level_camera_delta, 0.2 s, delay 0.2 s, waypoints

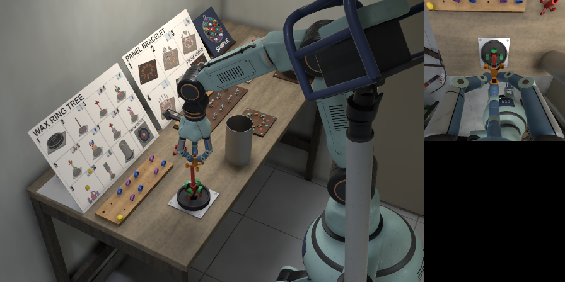R -40 995 1093, -1 100 1, 85 0 52, 11, tips 0 -14 146, 12 6 146, -12 6 146. Base. Camera 1186, 1 65 76, 100 -1 0

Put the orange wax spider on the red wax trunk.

R492508504500500500489t500509495i488492493m513493493 B500500500
